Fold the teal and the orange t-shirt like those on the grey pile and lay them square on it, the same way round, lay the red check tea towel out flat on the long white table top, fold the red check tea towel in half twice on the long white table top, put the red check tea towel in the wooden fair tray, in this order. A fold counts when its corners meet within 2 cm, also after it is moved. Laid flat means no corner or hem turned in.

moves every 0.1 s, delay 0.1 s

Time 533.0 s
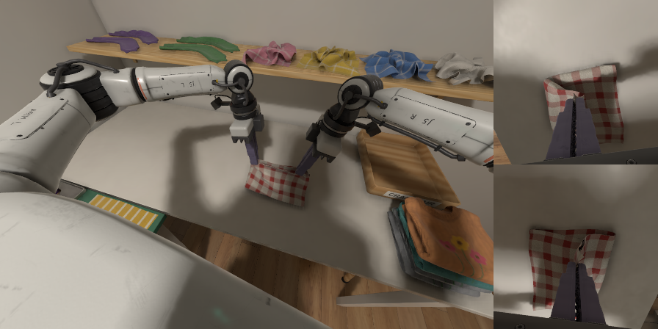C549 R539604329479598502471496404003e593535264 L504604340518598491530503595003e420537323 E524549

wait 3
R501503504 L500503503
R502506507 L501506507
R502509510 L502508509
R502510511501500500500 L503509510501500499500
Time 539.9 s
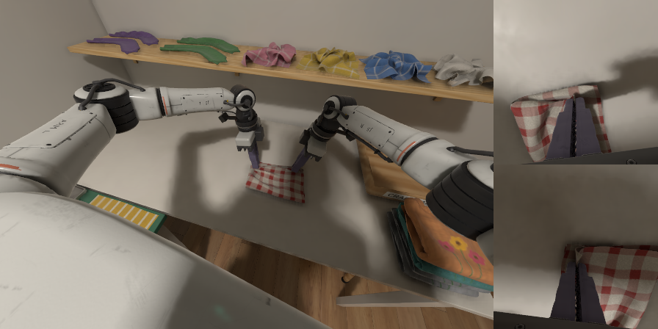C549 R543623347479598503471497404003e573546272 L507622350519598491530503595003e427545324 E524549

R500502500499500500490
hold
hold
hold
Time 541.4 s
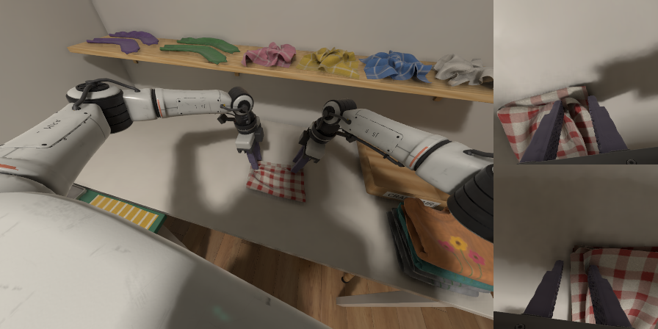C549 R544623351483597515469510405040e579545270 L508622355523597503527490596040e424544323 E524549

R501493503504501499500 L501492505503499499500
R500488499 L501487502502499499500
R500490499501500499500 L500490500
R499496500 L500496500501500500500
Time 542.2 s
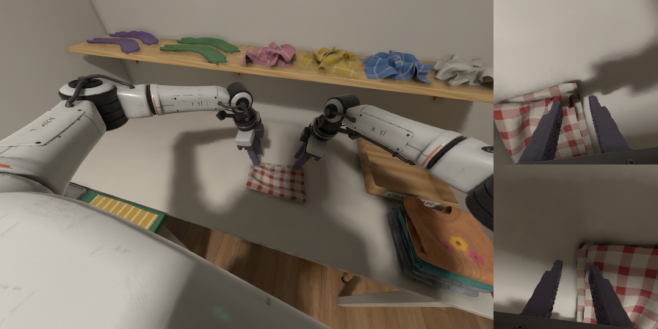C549 R544619352485597521468515406040e582543269 L508618357524597509526485595040e423543323 E524549

R500493492 L498494495499500500500
R499490489499500501500 L497491493
R499489486498500501500 L496490491498500501500
R499489484 L496491488
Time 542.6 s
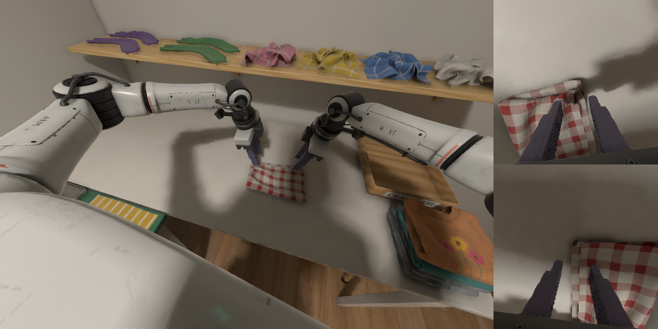C549 R544615348484597520468514406040e585541268 L507615354524597508526486596040e421542323 E524549

R498491481498499500503 L495493486498501501503
R498495478 L494495484
R499498476497500499500 L494498483499500501500
R499500474497500497500 L493500480498500502500e495494499
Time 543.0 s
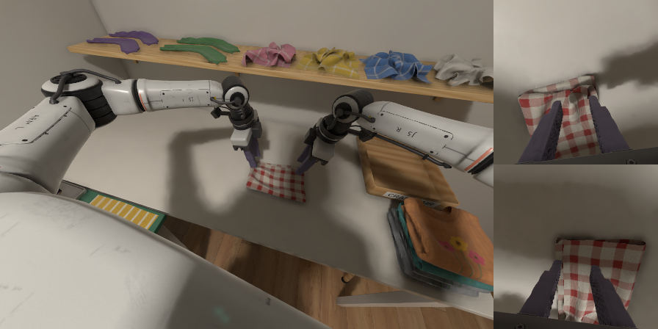C549 R543612340485597518469512406043e591538264 L505612348523597506527488596040e418540322 E524549

R498501473497499497500 L492501479498501503500e495494499
R498501472496499497500e509493495 L492500478
R498501471496500497500e506490495 L492500477499500502500
R497502472497500497500e507495495 L492501479499500502500
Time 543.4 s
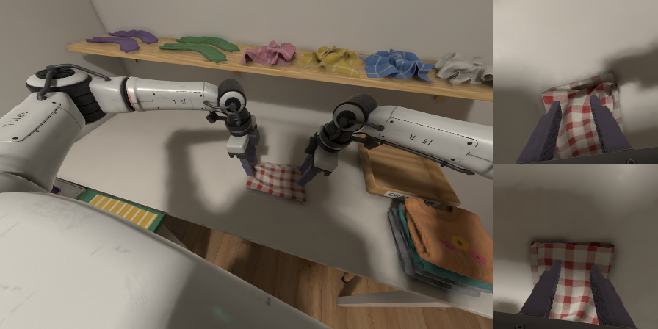C549 R543611328489599513470509405043e596535261 L502611338520598504528490596043e415538321 E524549

R498503474498500497500e507497495 L493502480498500502500e497499499
R499503478498500498500 L494502482498500502500e497501499
R499502482498500498500 L494501485e495502498
R499501489498500499500 L496500491
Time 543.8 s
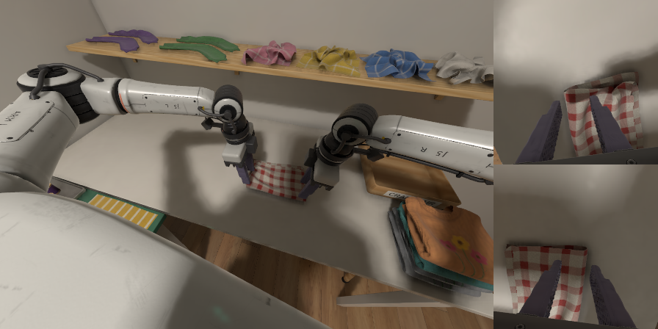C549 R542612317493599510470508405043e599533259 L499611330517598502528493596043e413537321 E524549

hold
hold
hold
R501500508501500501496 L503500506500500501496
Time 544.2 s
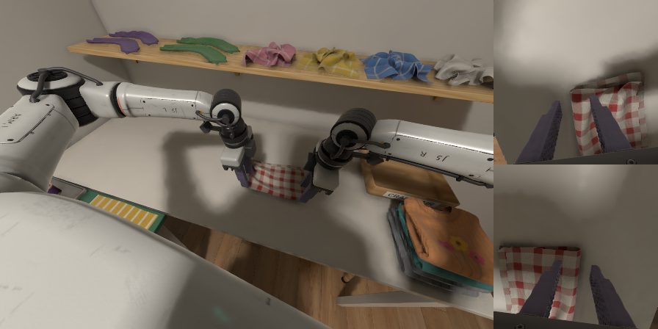C549 R542614315494599509470507405043e600533258 L498613329517599502528493596043e412538320 E524549

R501500515502500503489 L505500512501500501489
R502500520502500504500 L506500517501500501500
R502500523503500505480 L506500519501500501480
R502501525503500505500 L506500520501500501500
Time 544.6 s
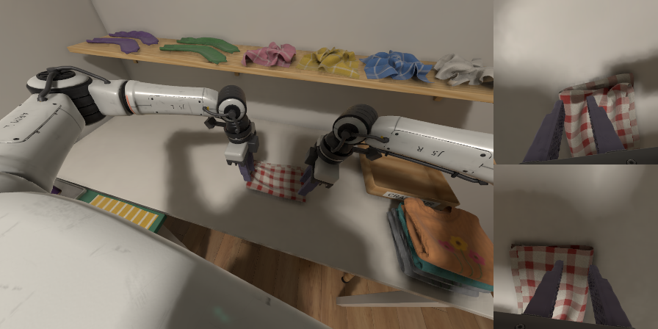C549 R542613322489599511470508405027e599535259 L500613334516599503528493596024e415538321 E524549

R503502525504500505491 L507500520501500502491
R502501525504500506500 L507500521
R502501524504501506495 L507500520502500501495
R501503523504501505500 L506501519502500502500
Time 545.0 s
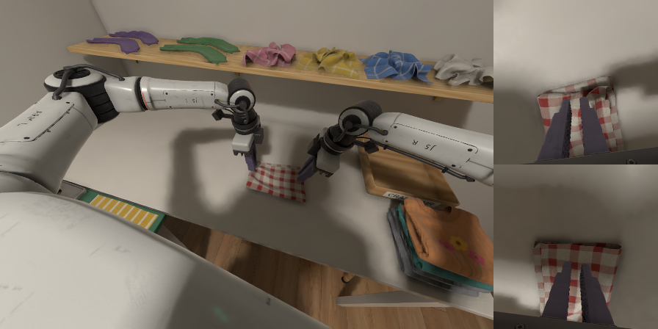C549 R543614333481597516469510406008e598538260 L503613343513599504528492596008e421538323 E524549

R501505522504500505500 L507503518
R502508520503500504500 L507507518501500502500
R502510518502501503492 L506511517501500503492
R500511514502501503500 L504513513501500503500
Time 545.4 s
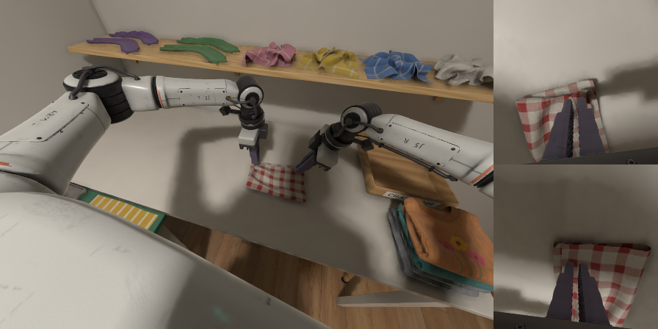C549 R544617342475594521467512406000e595542261 L506615351510599505528492596000e427539324 E524549

R501511510502500503500 L503513508502500502500
R500510505 L502511504
R500508501 L500510501
R500507500 L499509500500500500500
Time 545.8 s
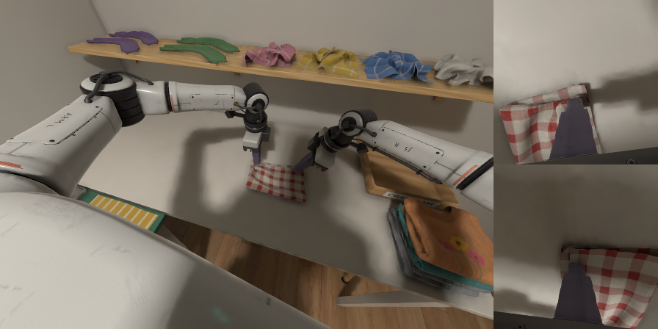C549 R544621346471593522467512406000e593546262 L507620354507599507529491595000e432541325 E524549

R501507500 L500508500
R500506500 L501507500
R500504500 L500506500
R500502500 L500504500
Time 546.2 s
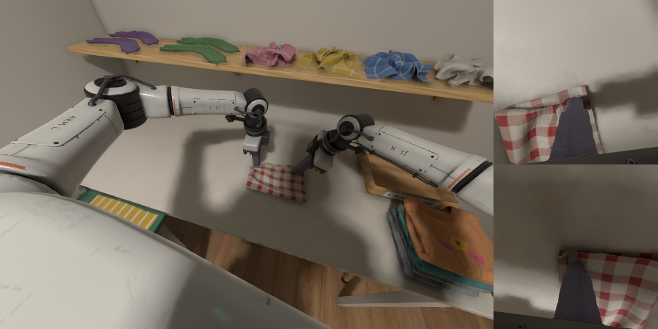C549 R544624346472593523467512407000e592548262 L507623354507600507529491595000e432543325 E524549

R500502500 L500503500
L498503502
L496502503
L495501504
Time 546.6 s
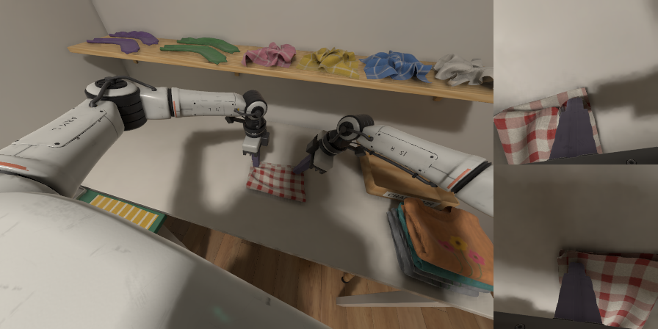C549 R544624346472593523467513407000e592548262 L506625355507599507529491595000e432543325 E524549

L495501504
L495501504
L495499504
R500499500 L497496503
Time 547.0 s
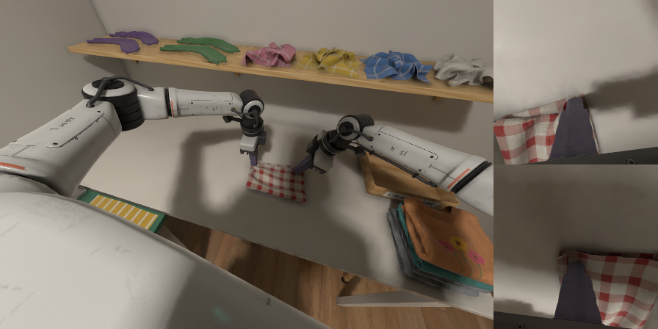C549 R544624346472593523467513407000e592548262 L504625356507599507529491595000e431543324 E524549

R500495500 L499491502
R500486500 L500485500
R500479500 L500482500
R500485500 L500488500
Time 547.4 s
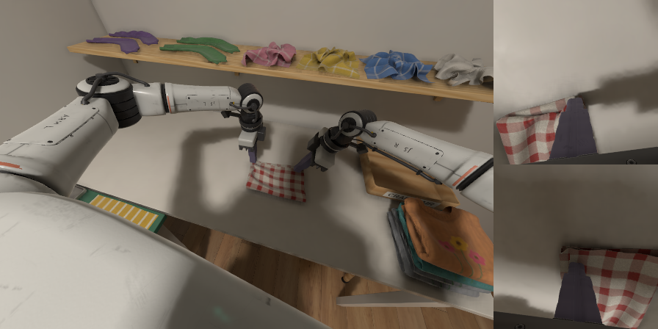C549 R544620346472593523467513406000e593547262 L504620357507599507529491595000e430542324 E524549

R500495500
L500500500
hold
R499499499500500500510 L500499499500500500510
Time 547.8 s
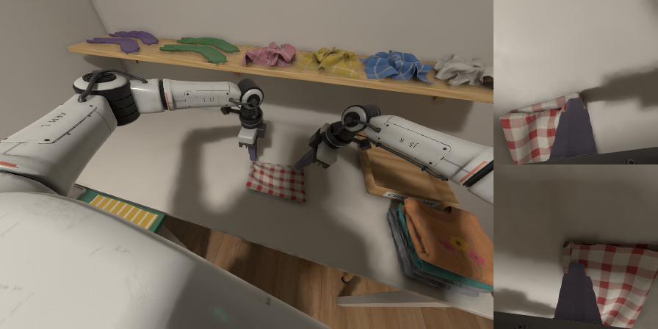C549 R544617346472593522467512407000e593545262 L504618357507599507529491595000e430540324 E524549

R499498494500500499507 L500497495499500499507
R498496489499500498511 L500495490499500498511
R497494485497500498500 L500493485499500497500
R496493482497499498514 L501492482498500497514
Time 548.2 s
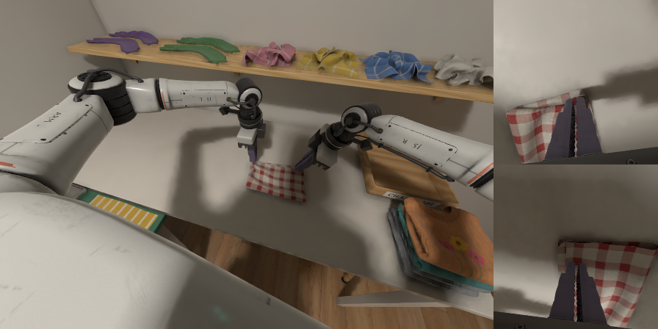C549 R543616342473594522467512406006e595543261 L504616354509599506529492595004e428540324 E524549

R496494479497499497500 L501492480498500497500e488495498
R495495477496499497507 L500494478498500497507e488496498
R495497477496499497500 L499497477498500497500e486498497
R494499477497500497506 L499499476498500497507
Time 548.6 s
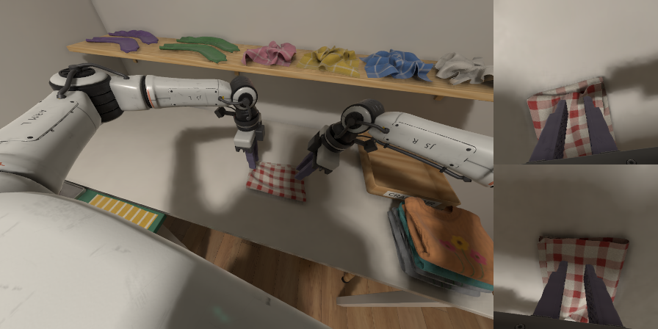C549 R542613333477596517469509405025e598540260 L504613345514599503528493596025e423538323 E524549

R494501477497500497500 L498500476498500497500
R495501478497499498505e504494497 L498502477498501497505
R495502480497499498500e503493498 L498503479498501497500
R496503482498500498504 L497503481498500498503
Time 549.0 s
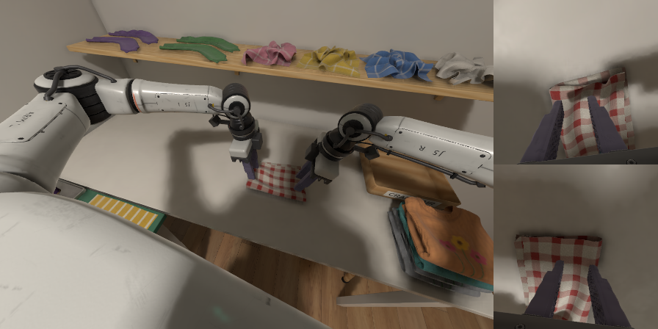C549 R539613323481597513470506405036e600537258 L503613335519598501528493596037e417538322 E524549

R496503485498500498500 L497503483498500498500
R497502488 L498502487
R498503493 L499502492
R500502497 L500501497499500500500
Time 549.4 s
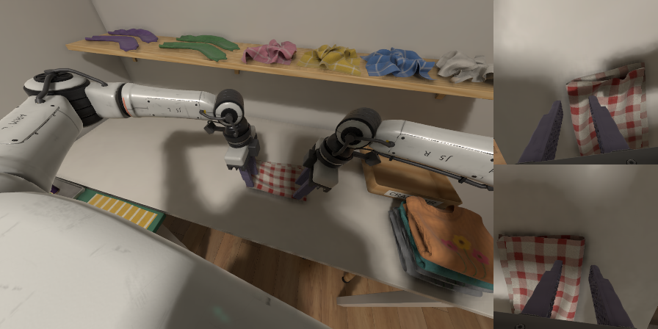C549 R538613317483598511470505405040e601535257 L502613328521598499528494596040e414539321 E524549

hold
hold
R500503501 L500504501
R500507501 L500508501
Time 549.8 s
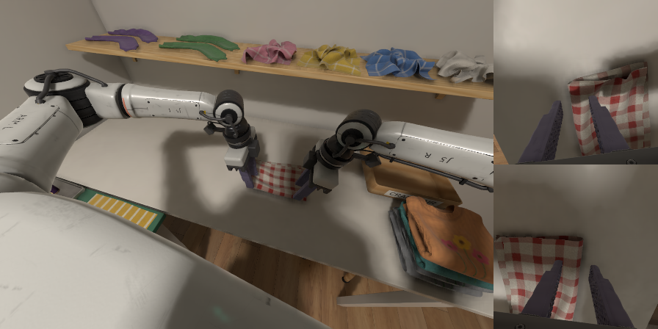C549 R538613317483598511470505405040e601535257 L502613328521598499528495596040e413539321 E524549

R500511501 L500510501
R500512501499500500500 L500511500
R500512501 L500512500
R500512501 L500512500
